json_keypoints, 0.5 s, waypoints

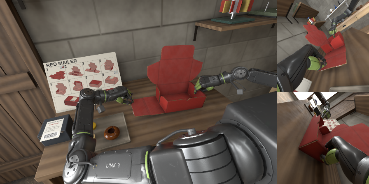R 480 -114 893, 42 29 -86, 13 92 37, 0, tips 12 38 122, 17 55 124, 7 47 62, -10 43 56, -22 42 51. L 493 277 928, 13 -53 -84, -21 81 -55, 0, tips 15 -41 125, 16 -54 126, 6 -43 73, -10 -40 65, -21 -39 59. Base. Camera -64 351 1379, 80 -17 -57, -26 -96 -8
{"right": {"points": [429.8, -148.6, 995.9, 478.7, -122.7, 888.9, 481.3, -104.3, 896.4], "thumb": [11.9, 38.1, 122.5], "index": [16.6, 55.3, 124.1], "middle": [6.9, 47.0, 62.3], "ring": [-9.8, 42.5, 56.0], "little": [-22.0, 41.7, 50.7]}, "left": {"points": [477.8, 341.2, 1028.1, 491.0, 285.1, 922.4, 495.2, 268.9, 933.4], "thumb": [15.0, -40.6, 124.8], "index": [16.2, -53.6, 126.1], "middle": [5.9, -43.3, 73.3], "ring": [-10.2, -40.0, 65.4], "little": [-21.0, -38.9, 59.1]}, "base": [0.0, 0.0, 0.000]}

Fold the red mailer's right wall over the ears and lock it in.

{"right": {"points": [431.8, -158.2, 979.8, 479.3, -126.4, 873.9, 481.9, -108.4, 882.3], "thumb": [18.7, 67.6, 107.9], "index": [22.3, 26.7, 108.1], "middle": [6.9, 44.9, 63.1], "ring": [-10.0, 42.8, 56.7], "little": [-21.7, 41.7, 50.6]}, "left": {"points": [475.5, 370.3, 991.5, 491.7, 307.1, 890.3, 495.9, 291.8, 902.5], "thumb": [16.9, -55.8, 119.4], "index": [19.5, -37.6, 120.5], "middle": [5.8, -43.3, 70.8], "ring": [-9.9, -40.0, 63.1], "little": [-20.4, -40.5, 56.1]}, "base": [-0.1, 0.0, 0.000]}
